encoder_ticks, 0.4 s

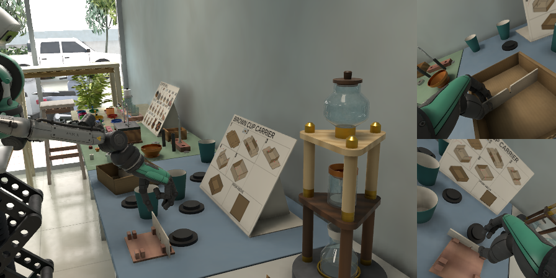R joints 78 92 -93 109 68 -36 27, 461 -431 114, 0 1 -100, 100 1 0, 25, tips 15 27 125, 24 66 125, 6 67 125, -10 40 66, -21 39 59. L joints 4 34 -21 122 14 -69 52, 451 160 49, 5 -26 -97, -98 -20 0, 0, tips 15 -39 124, 23 -54 125, 6 -51 126, -10 -43 56, -22 -42 51. Torso joints 267. Base. Camera 251 -1436 557, 33 91 -25, 94 -35 -4
2940,3100,992,3289,2817,1637,2360,25,15,27,125,24,66,125,6,67,125,-10,40,66,-21,39,59,2098,2430,1807,3433,2206,1261,2639,0,15,-39,124,23,-54,125,6,-51,126,-10,-43,56,-22,-42,51,267,0,0,2048

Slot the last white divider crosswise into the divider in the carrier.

2914,3080,974,3260,2787,1673,2380,25,15,26,125,24,66,125,6,66,125,-10,40,66,-21,39,59,2098,2430,1806,3433,2205,1261,2639,0,14,-48,121,22,-50,124,5,-46,123,-10,-43,56,-21,-41,51,267,0,0,2048
